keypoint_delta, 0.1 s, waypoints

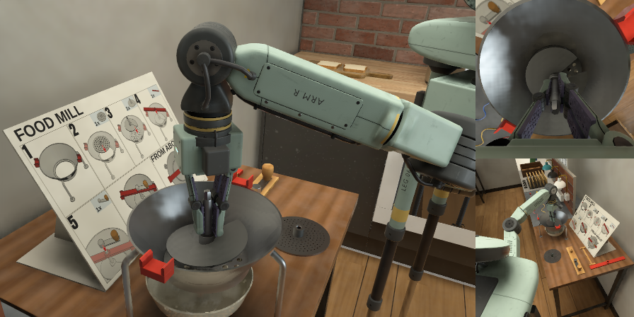R -31 341 489, 0 100 0, 94 0 35, 12. Base. Camera 497, 2 44 90, 100 -4 0

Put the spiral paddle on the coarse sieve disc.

R500514499511500505489500497 B500500500
